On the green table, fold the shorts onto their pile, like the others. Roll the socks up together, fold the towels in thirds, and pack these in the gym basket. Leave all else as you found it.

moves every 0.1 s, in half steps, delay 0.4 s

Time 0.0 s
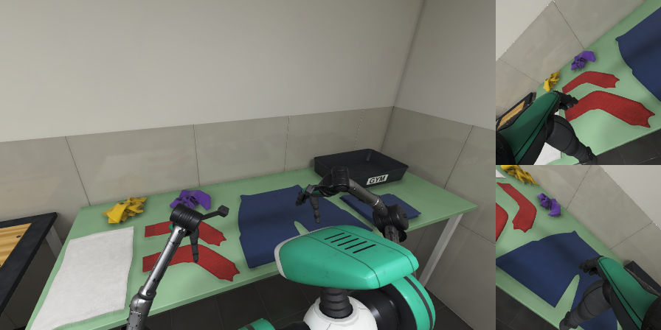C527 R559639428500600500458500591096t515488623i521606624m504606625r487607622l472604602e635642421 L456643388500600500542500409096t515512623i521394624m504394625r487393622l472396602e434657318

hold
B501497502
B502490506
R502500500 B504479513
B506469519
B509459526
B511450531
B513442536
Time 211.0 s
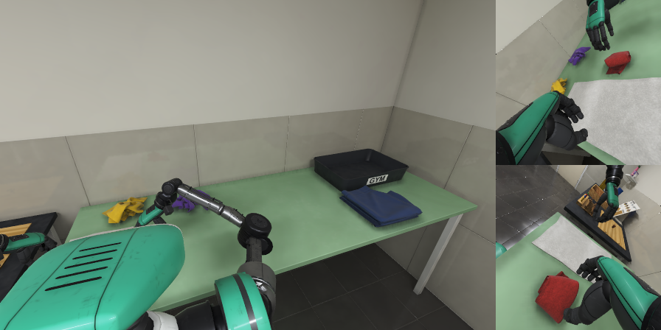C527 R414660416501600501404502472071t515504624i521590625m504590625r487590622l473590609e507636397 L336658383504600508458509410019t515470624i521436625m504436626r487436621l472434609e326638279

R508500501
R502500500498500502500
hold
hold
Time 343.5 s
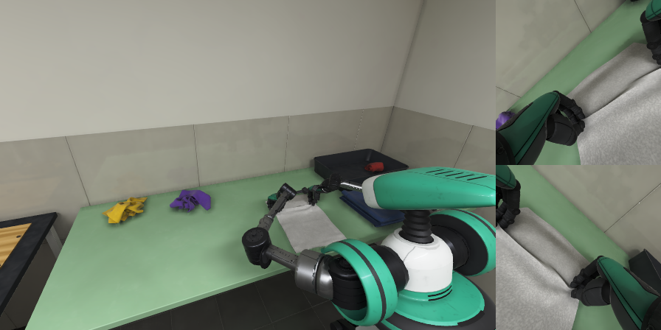C527 R592690513499600503460497591000t514539626i523553626m504553627r487547622l473549610e680649456 L543691495499600503528503404000t517455621i523440626m504443624r487446622l472444609e510650394

Lr500501500
Lt503474486
Li498522491
hold
Lm501509496
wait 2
Rt505534483i497483492m500490494r500503500l499503500 Lt503480490i501519493m501506497r500498500l500498500
Rt503512494i498501499m500502498r500510500l498509501 Lt501498498i501506497m500497499r500492500l500492501
Rt502491499i501512499m500510498r500522502l498519501 Lt499516503i501495499m500490501r500485500l500488500
Rt503485499i503515500m501515499r500514500l500517500 Lt498521503i499492499m500489501l500486500
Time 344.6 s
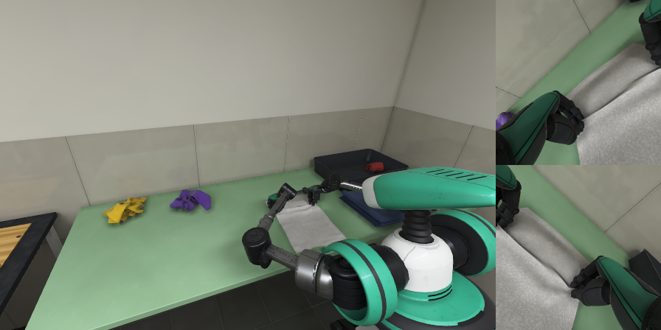C527 R592690513499600503460497591000t514539626i523553626m504553627r487547622l473549610e680649456 L543691495500600503528503404000t516455621i519439626m504444624r487448622l472446609e510649394

Rt502483500i502514499m500515500r501507499l501511499 Lt498522503i500491500m500489501r500491500
Rt501485500i501510499m500512500r501504499l501506499 Lt499517501i500492500m500491501
Rt501489500i501506499m500507500l501503499 Lt500513501i500495501m500494501
Rt500493500i500506500m500506500 Lm500496501
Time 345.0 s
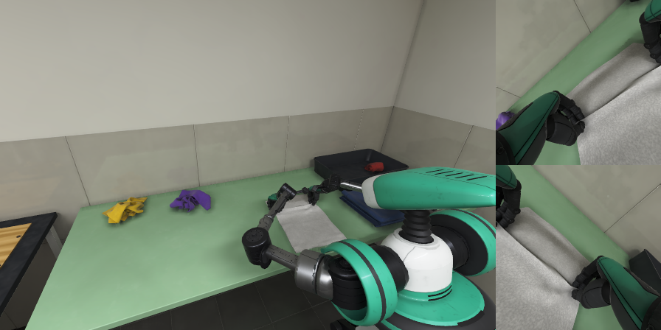C527 R592690513499600503460497591003t514539624i520557626m504557625r487558623l471559611e680649456 L543691495500600503528503404004t516458622i521439625m504440624r487440622l472438610e510650394

Rt500508499i499498500m500499500r500499500l500498500 Lt501501501m500498501r500503500l500502500
Rt501522496i499490499m500494500 L500506500t501488498i500504499m500502500l500503500
Rt503533490i499483497m500490498l500498500 Lt502479495i500509498m500505499
R500504502t503529489i499484496m500491498 Lt502477493i500511497m500506498
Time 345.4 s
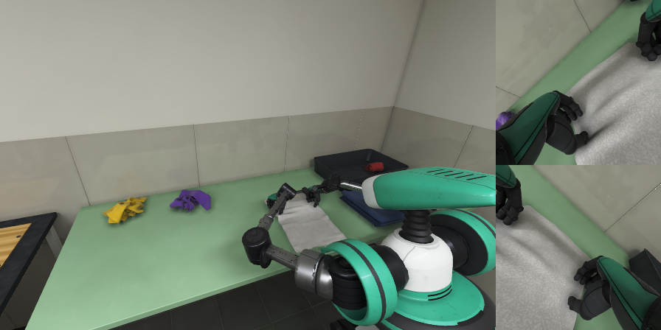C527 R592690513499600503460497591034t516523623i522572624m504572624r488568622l472571609e680649456 L543691495500600503528503404031t515476623i521430625m504430625r487431622l472429610e510649394

Rt501514495i500491498m500494499r500497500l500497500 L500502500t501487496r500502500l500502500
R500502500t500503500i500495500m500498501r500496500l500496500 Lt500500501i500502500m500502500r500503500l500503500
Rt499498501i500497500m500500501r500496500l500496500 L500502500t499506503i500499501m500501501r500503500
R500504500t499496502i500498500m500500501r500496500l500496500 L500504500t499508503i500498501m500500501r500503500l500503500
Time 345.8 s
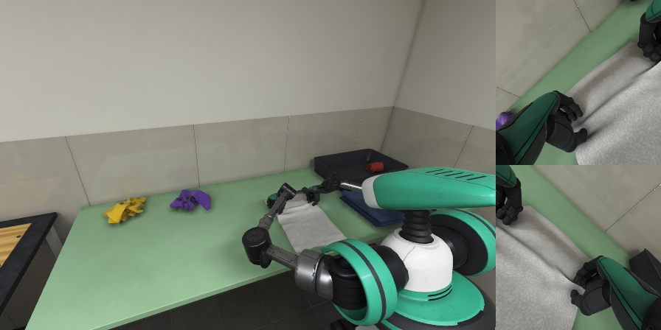C527 R592690513499600503460497591008t517543619i521563623m504567624r488567622l472569609e680649456 L543691495500600502528502404018t516465622i521433624m504432624r487434622l472431610e510649394

Rt499494503i500499500 Lt499507503m500500501
Rt499493503i500501500m500501501 Lt500506502r500502500l501502500
Rt499494503l500499500 Lt500505502i500498501
Rt499495502i500502501r500499500 Ll500501500
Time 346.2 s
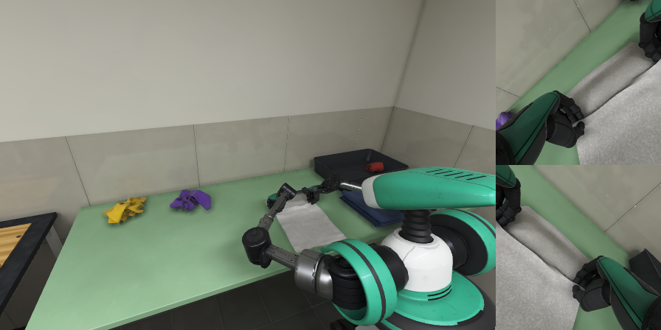C527 R592690513499600503460497591002t517546619i521563624m504563624r488563622l473565609e680649456 L543691495499600502528502404006t516458620i521438624m504436624r487436622l472434610e510649394

R500506500t500496501 Lt500504501
Rl500499500 Lm500500501r500501500l500501500
Rt500496501
R500504500 L500504500
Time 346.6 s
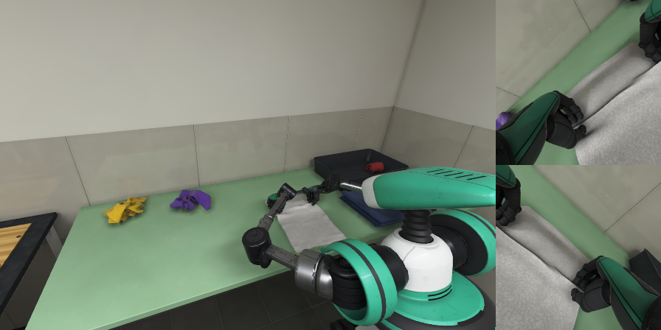C527 R592690513499600503460497591009t515539623i521563624m504563624r488560622l473562609e680649456 L543691495499600503528503404014t515465623i521436625m504436624r487439622l473437610e510649394

R500498500498498498500 L500496500t500503501i500499500
R500492498 L500490498498500500500
R501488494 L501484496
R504486490 L503484492
R506490485t500495500i500499500r499502500l500502500 L506488485t500506500i500498500m500497500r500492500l500492500
R506496485t500490500i500505500m500505500r500509500l500509500 L509496483t500507500i500496500m500495500r500491500
R504500488l500509500 L504500488m500496500l500493500
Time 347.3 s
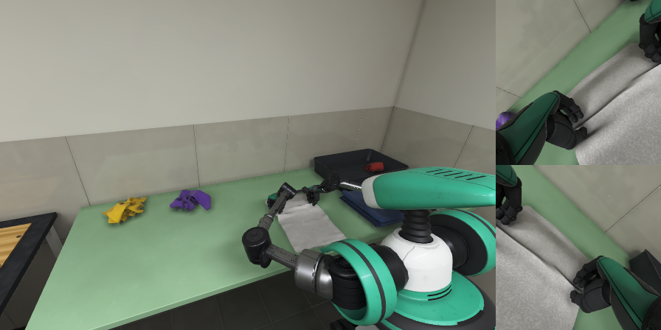C527 R592690513500600502459498591013t515535624i521564625m504564625r488560622l473561609e680649456 L543690495500600502528502404018t515468624i521435625m504436625r487440622l473438610e510649394

Rl500507500 L501500496
hold
Rl500501500
hold
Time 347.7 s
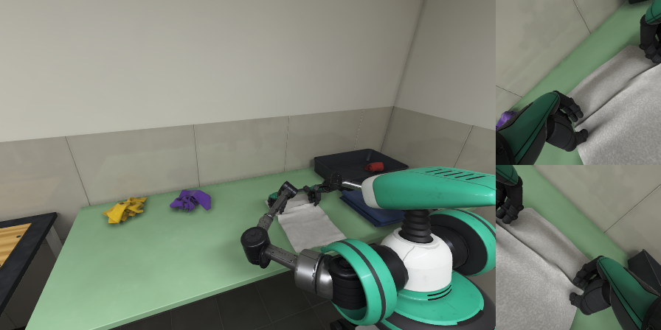C527 R593688511500600502459498591020t515530624i521565625m504565625r487563622l473565609e682649456 L544688493500600502528502404025t515473624i521433625m504433625r487434622l473432610e509649393

R500504500 L502506500
R500512498 L502514500
R500516498 L502518500
R500512498 L500512500
R500508500 L500508500
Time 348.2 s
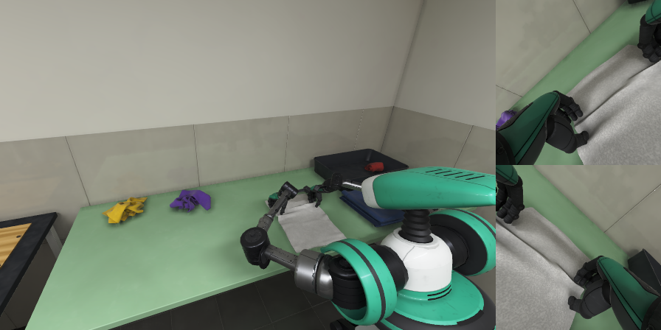C527 R593688510500600502459498591029t515525624i521569625m504569625r488569622l473571609e682649456 L544688492500600502528502404029t515475624i521431625m504431625r487431622l473429610e509649393

R500508500m500500501 L500508500
Rt500500501 L500508500
R500510500 L500508500
R500510500498500500500i501500501
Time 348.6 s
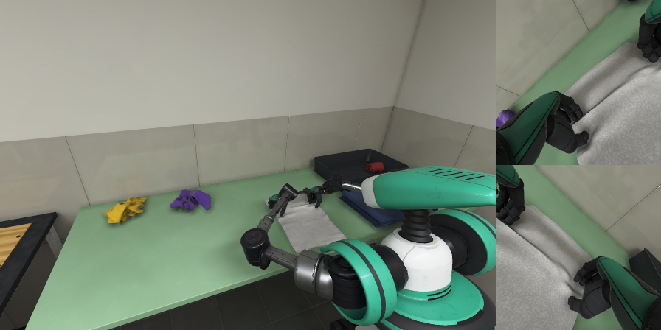C527 R593690510500600502459498591029t515525624i521569625m504569625r488569622l473571609e682650455 L544690492500600502528502404029t515475624i521431625m504431625r487431622l473429610e509650393

L500508500
Ri501500500 Li500501501
R500510500 Lt499501501
Rm500501500
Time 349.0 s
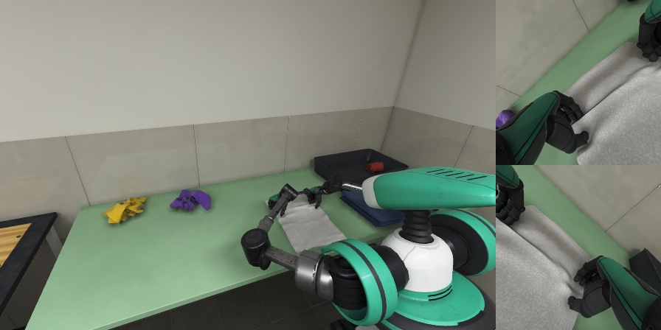C527 R593690510500600502459498591029t515525625i521569625m504569625r488569622l473571609e682650455 L544691492500600502528502404029t515475624i521431625m504431625r487431622l473429610e510650393

hold
L500510500
Rt500505500i500496500m500496500r500495500l500496500 Lt500496500i500506500m500504500r500505500l500504500
R500508500t500506500i499495500m500495500r500494500l500495500 L500508500t500494500i500507500m500505500r500506500
Ri499495500m500495500r500494500l500495500 Li500507499m500505500r500506500l500505500
Rt500506500i500494500m500495500r500494499l500495500 Lt500494499i500508499m500505500r500506500l500506500
Rt500505500i500494500m500495500r500494499l500495500 Lt500494499m500505500r500506500l500506500
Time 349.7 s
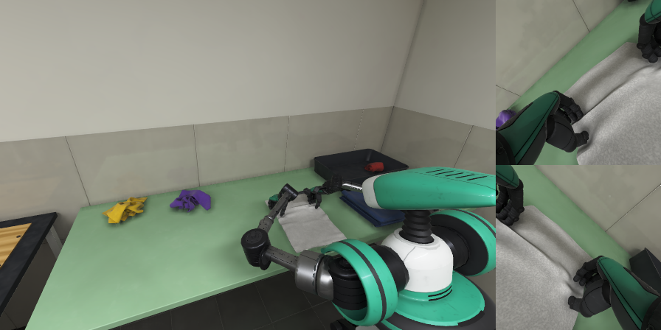C527 R593690510499600502459498591029t515525625i522569625m504569625r488569622l473571609e682650455 L544691492500600502528502404029t515475625i521432626m504431625r487431622l473429610e510650393

Rt500506500i500494500m500495500r500495500l500495500 Li500505500m500505500r500506500l500506500
Rt501506500i500494500m500495500r500496500l500495500 Li500505500m500505500r500506500l500506500
Rt501507499i500493499m500495500r500496500l500495500 Lt501496500i500506500m500505500r500506499l500506499
Rt500508499i500493499m500495500r500495500l500495500 Li500507499m500505500r500506499l500506499
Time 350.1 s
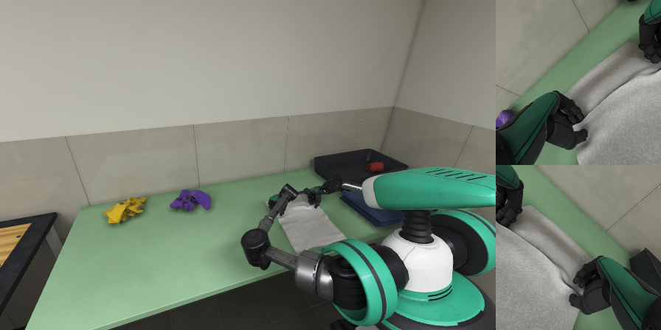C527 R593690510499600502459498591018t515531625i521563626m504563625r488561622l473565609e682650455 L544691492500600502528502404016t515470625i521440625m504437625r487439622l473435610e510650393

R502508500t500504499i500493499m500495500r500495500l500495500 Lt500495500i500508499m500505500r500506500l500506500
Ri500493499m500494500r500495500l500495500 Lt500493500i500507498m500505500r500505500
Ri500492499m500494500r500495500l500494500 Lt500498499m500506499l500504500
Rt500506498m500498499l500495500 L498508500i499502499m500507499
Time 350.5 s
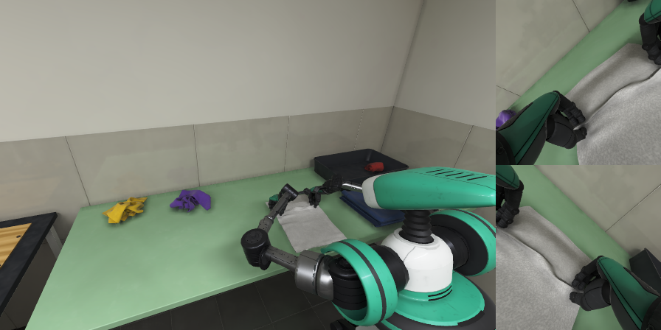C527 R593690510499600502459498591008t515534625i521557626m504558626r488555621l472559609e682650455 L544691492500600502528502404008t515467624i521445626m504443625r487446622l472443609e510650393

R500508500t501522493i498490496m500495497 Lt501486496i499506498m500504498
Rt503535485i498484492m501492495 Lt503471490i498513495m501506496
R500508500t505542479i498480490m501489494 Lt505461482i498519491m501509494
Rm501491495 Lt505461480i497521490
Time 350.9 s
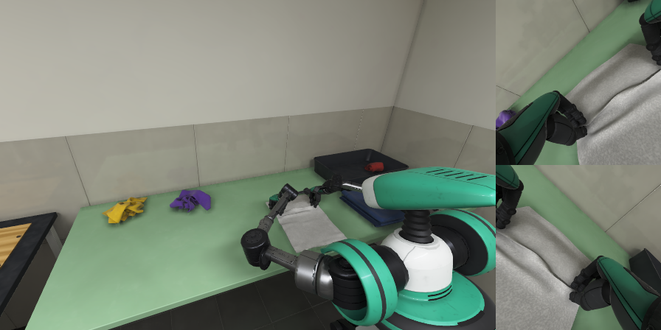C527 R593690510499600502459498591004t515533626i522552626m504553626r488549622l472552610e682650455 L544690492500600502528502404004t515467626i522449626m504447626r487453622l472449609e510650393

Rt506539480 Lm501510494
Lt506462480
L498508498
Ri499477489m500490495
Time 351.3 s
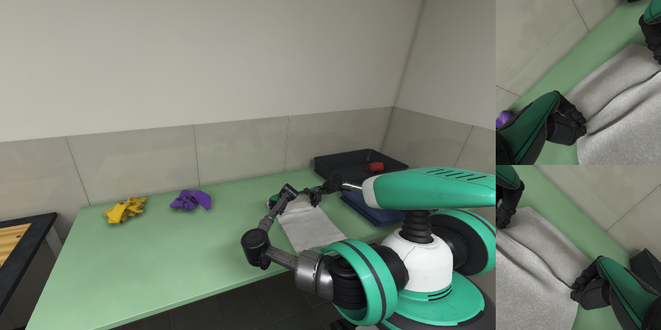C527 R593690510499600502459498591000t514537625i519552626m504551624r488547622l472549609e682650455 L544690492500600502528502404000t514463625i521448626m504449626r487453621l472451609e510650393

hold
R502510500t505539479
hold
R502508500
hold
L498510500
hold
hold
Ri498477489
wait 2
R502492502500500500500t505539480 L498492498
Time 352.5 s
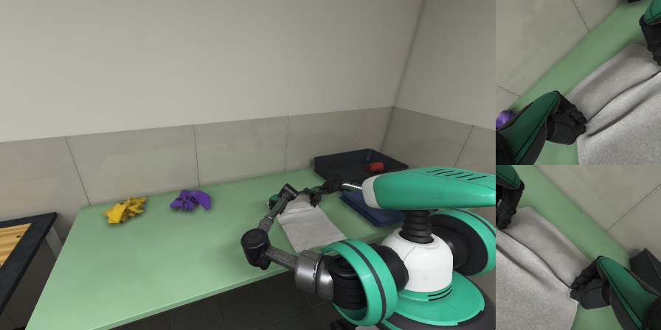C527 R593690510499600502459498591000t515538625i521552626m504550624r488547622l472549609e682650455 L544690492500600502528502404000t515462624i522448626m503449625r487453621l472451609e509650393

R502474502 L500470498500502502500
R502446502502500500500 L500442498
R502424500504502501500 L500420498502500502500t505464481
R504410501506502501500m501490495 L501410496504500503500
R502412500504500503500 L500412498504500503500
R502412500504500503500i496477489e497462506 L498412500504500501500e499462506
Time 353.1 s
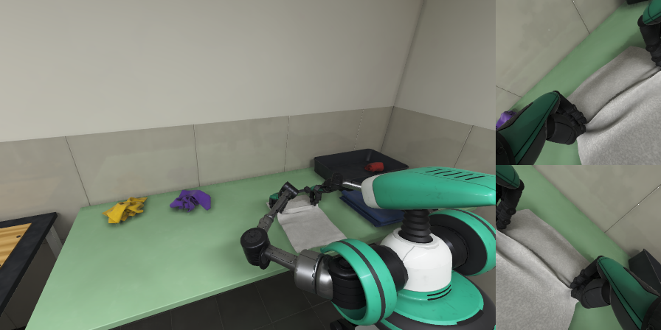C527 R593687510499600502458498591000t515540625i522552626m504550625r488547622l472549609e682649456 L544687492499600502527502404000t515461624i522448626m503449625r487453621l472451609e509649393

R502412502504500501500e495460507 L498412500504500501500e499458508
R502410500504500501500e491460507 L498410500504500501500
R500412500504500501500e489464504 L500412500504500503500
R499410504506500503500t505537480 L500408502506500503500
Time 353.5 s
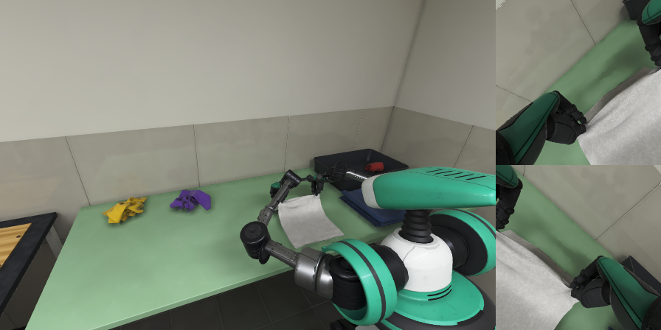C527 R593669510497600505459494591000t515540625i522552626m504551625r488547622l472549609e682644457 L544669492498600505528505404000t515461624i522448626m503449625r487453621l472451609e509643394

R499410506506500503500 L497410504
R498412510506500501500 L495412507506500501500
R496412514506500501500 L494412511506500501500
R496414514506500501500 L494412513506500503500
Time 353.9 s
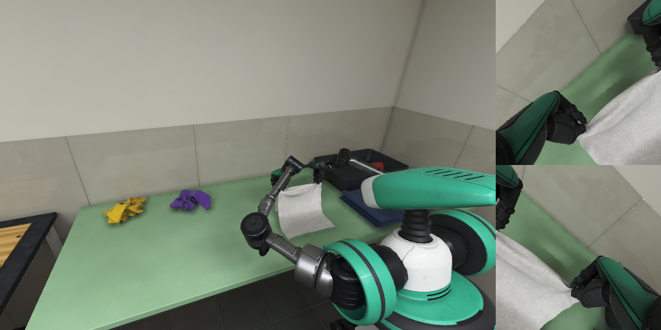C527 R593651510496600508459491591000t515540624i522552626m504551625r488547622l472549609e680636458 L544651492497600508528508404000t515461624i523448626m503449625r487453621l472451609e509635396

R496412514506500503500 L494412513506500503500
R496412514506500503500e474452496 L496412514506500503500
R496412516506500503500e473448494 L494414511506500503500
R496412516506500503500 L494414513508500503500
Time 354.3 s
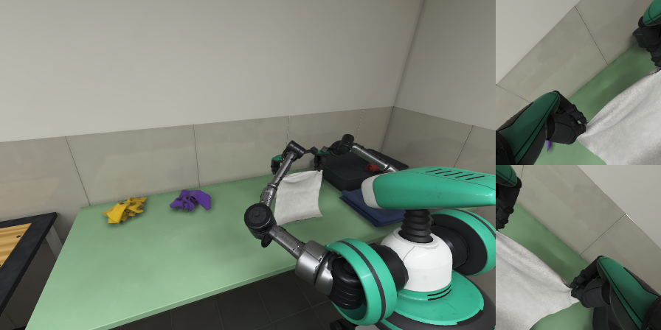C527 R592634513495599512459487590000t515541624i522552626m504551625r488547622l472549609e676628458 L543633494496599512528512405000t515461624i523448626m503449625r487453621l472451609e512628399

R496414514506500503500 L494414513508500501500
R496412516508502503500 L494412513508500501500e533444509
R496416514508502503500 L494416513506500503500
R496436510506500501500 L495434509506500503500
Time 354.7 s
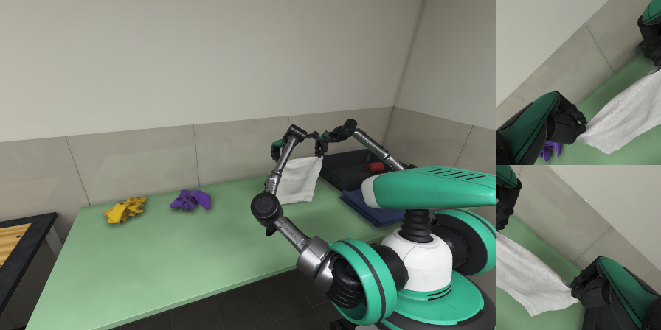C527 R591616516493599515459483590000t515541624i522552626m504551625r488547622l472549609e671619458 L542616497495599515527516405000t515461624i523448626m503449625r487453621l472451609e518619402

R499460506504500501500 L497460506
R499482506 L497484504
L498494502
hold
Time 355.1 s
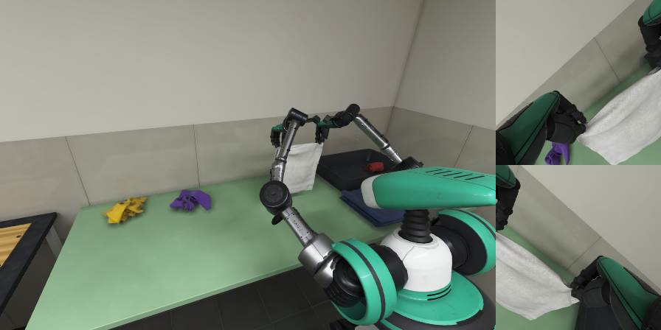C527 R590599518491598519460479589000t515541624i522552626m504551625r488547622l472549609e663609455 L541599501494598519527520406000t515460624i523447626m503449625r487453621l472451609e524608404

R502500498
hold
hold
hold
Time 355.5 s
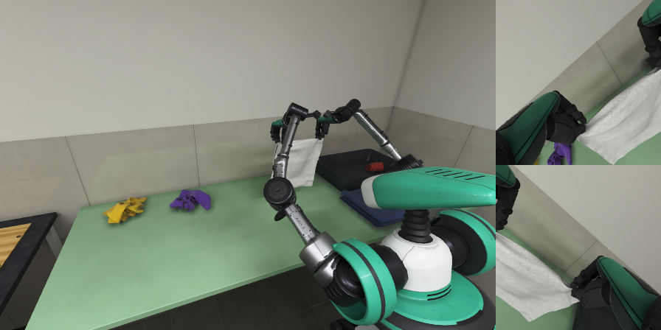C527 R589595519491598520460478589000t515541624i522552626m504551625r488547622l472549609e660606454 L541595501494598520527521406000t515460624i523447626m503449625r487453621l472451609e527605405

hold
hold
hold
hold
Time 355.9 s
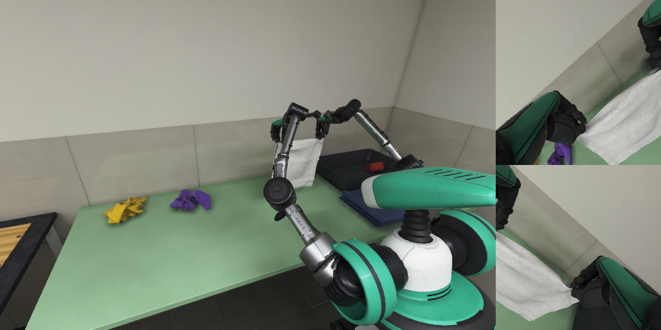C527 R590595519491598520460478589000t515541624i522552626m504551625r488547622l472549609e661606454 L541595501494598520527521406000t515460624i523447626m503449625r487453621l472451609e527605405

hold
hold
hold
hold
